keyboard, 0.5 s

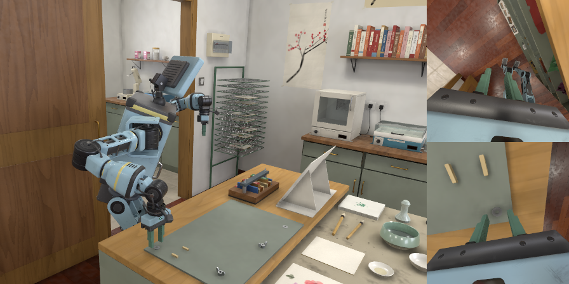R -189 706 1129, -1 100 0, -58 0 -82, 41. L -41 502 2076, 0 100 0, 10 0 -100, 30. Base. Camera 742, 1 26 97, 100 -4 0

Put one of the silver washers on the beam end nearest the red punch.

R> d1 f14
